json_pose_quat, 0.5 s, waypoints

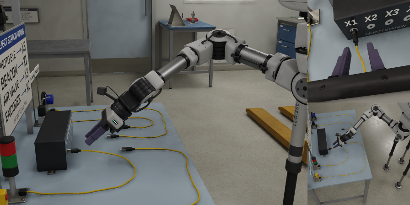R 863 -284 86, 72 -20 -66, -27 -96 0, 34. Base. Camera 1118 792 549, -39 -87 -30, -91 41 0
{"arm": {"position": [0.863, -0.284, 0.086], "rotation": [0.057, 0.904, -0.125, 0.405], "gripper": 0.034}, "base": [0.000, 0.000, 0.000]}

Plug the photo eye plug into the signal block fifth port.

{"arm": {"position": [0.662, -0.299, 0.068], "rotation": [0.057, 0.901, -0.129, 0.410]}}
